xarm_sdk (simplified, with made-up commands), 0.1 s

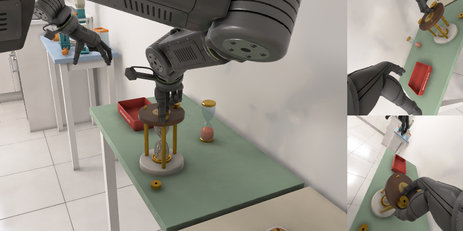R 406 -127 173, -2 -1 -100, 72 70 -2, 35, tips 12 15 105, 20 63 106, 5 63 105, -8 34 55, -18 33 49. L 431 210 229, 20 24 -95, -77 64 0, 81, tips 13 11 103, 20 -89 104, 5 -89 105, -8 -34 56, -18 -32 50. Base. Camera -128 -685 533, 65 63 -42, 70 -71 1
right.set_servo_cartesian([405.9, -127.0, 172.8, -178.8, -0.3, 134.3])
right.set_gripper_position(371)
right.move_thumb(12.4, 15.3, 104.6)
right.move_index(20.1, 62.9, 105.7)
right.move_middle(4.8, 63.3, 105.2)
right.move_ring(-8.0, 34.1, 54.8)
right.move_little(-18.2, 33.2, 49.0)
left.set_servo_cartesian([431.2, 209.6, 229.0, -180.0, 18.1, -129.9])
left.set_gripper_position(850)
left.move_thumb(12.7, 10.6, 103.2)
left.move_index(19.7, -89.0, 104.3)
left.move_middle(5.3, -89.5, 105.3)
left.move_ring(-8.3, -33.5, 55.9)
left.move_little(-17.5, -32.4, 50.4)
base.move(0.0, 0.0, 0.0)

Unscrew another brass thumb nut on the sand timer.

right.set_servo_cartesian([408.1, -126.9, 174.3, -180.3, -0.1, 103.8])
right.set_gripper_position(374)
right.move_thumb(12.5, 15.4, 104.6)
right.move_ring(-8.0, 34.1, 55.3)
right.move_little(-17.4, 33.5, 48.6)
left.set_servo_cartesian([431.3, 210.0, 228.9, -180.0, 18.1, -129.8])
left.move_thumb(12.6, 10.3, 103.3)
left.move_index(19.2, -89.0, 104.3)
left.move_middle(4.9, -89.5, 105.3)
left.move_ring(-8.3, -34.2, 55.3)
left.move_little(-17.3, -32.5, 50.3)
base.move(0.1, 0.0, 0.0)
